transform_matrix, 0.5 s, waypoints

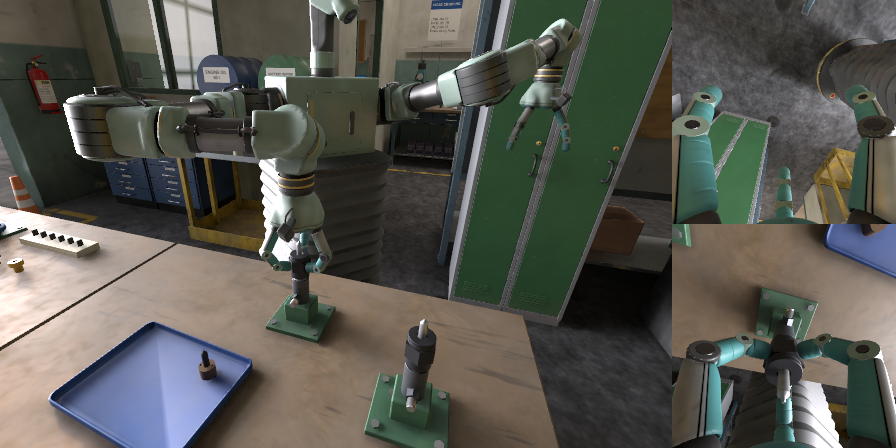R 421 -243 125, 0 0 -100, -89 -45 0, 31, tips 0 -24 132, 20 11 132, -20 12 132. L 374 452 289, 0 0 -100, 0 -100 0, 142, tips 0 82 147, 71 -41 147, -71 -41 147. Base. Camera 893 -427 450, -79 44 -43, 48 88 1
right matrix: 0.451 -0.892 0.003 0.421 -0.892 -0.451 0.002 -0.243 0.000 -0.004 -1.000 0.125; gripper: 0.031; thumb: 0.000 -0.024 0.132; index: 0.020 0.011 0.132; middle: -0.020 0.012 0.132
left matrix: 1.000 0.000 -0.001 0.374 0.000 -1.000 0.001 0.452 -0.001 -0.001 -1.000 0.289; gripper: 0.142; thumb: 0.000 0.082 0.147; index: 0.071 -0.041 0.147; middle: -0.071 -0.041 0.147
base: 0.000 0.000 0.000

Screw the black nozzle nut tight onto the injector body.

right matrix: -0.701 -0.713 0.002 0.420 -0.713 0.701 -0.002 -0.242 -0.001 -0.003 -1.000 0.125; gripper: 0.016; thumb: 0.000 -0.016 0.127; index: 0.007 0.006 0.124; middle: -0.009 0.005 0.125
left matrix: 1.000 0.000 0.000 0.374 0.000 -1.000 0.001 0.452 0.000 -0.001 -1.000 0.289
